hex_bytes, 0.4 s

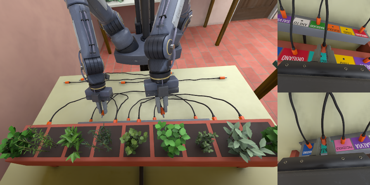R -226 515 303, -5 91 -41, 99 0 -12, 14. L 47 419 242, 4 91 -42, 100 -1 9, 14. Base. Camera 583, -8 78 61, 100 10 0

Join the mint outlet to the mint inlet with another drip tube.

8138008D57867F0706FFF7B27FE8608947F890EFFF800800800
